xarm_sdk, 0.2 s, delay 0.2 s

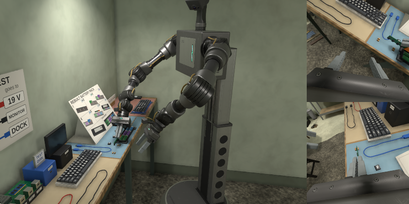R 590 86 66, 37 69 -62, 88 -47 1, 4. L 503 271 79, 64 -6 -77, -9 -100 0, 73. Base. Camera 773 1378 703, -28 -91 -31, -96 30 0
right.set_servo_cartesian([590.5, 86.3, 65.8, 179.3, -51.9, 62.7])
right.set_gripper_position(28)
left.set_servo_cartesian([503.4, 270.9, 78.6, 179.7, -40.1, -5.0])
left.set_gripper_position(563)
base.move(0.0, 0.0, 0.0)

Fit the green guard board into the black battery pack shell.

right.set_servo_cartesian([552.6, -11.8, 69.0, 179.7, -52.1, 62.6])
right.set_gripper_position(0)
left.set_servo_cartesian([503.1, 269.8, 79.1, 179.8, -40.1, -5.1])
